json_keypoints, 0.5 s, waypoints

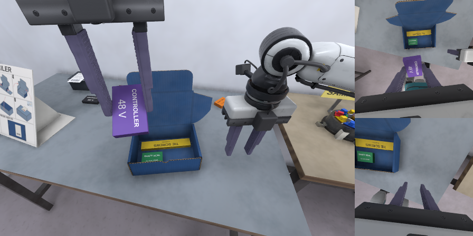R 400 -169 951, 1 -1 -100, 6 -100 1, 45. L 352 80 1143, 0 0 -100, 17 -99 0, 54. Base. Head 0 42. Camera 154 0 1291, 74 0 -67, 0 -100 0
{"right": {"points": [399.4, -168.2, 1071.5, 398.3, -137.1, 951.1, 402.2, -201.7, 951.8]}, "left": {"points": [351.6, 79.8, 1263.0, 357.8, 43.4, 1143.0, 345.3, 116.2, 1143.0]}, "base": [0.0, 0.0, 0.000], "head": [-0.002, 0.733]}

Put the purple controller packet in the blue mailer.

{"right": {"points": [398.6, -168.2, 1071.8, 397.8, -137.0, 951.5, 401.7, -201.6, 952.1]}, "left": {"points": [350.9, 79.0, 1263.2, 356.3, 47.7, 1143.2, 345.5, 110.6, 1143.2]}, "base": [1.7, 0.0, 0.083]}
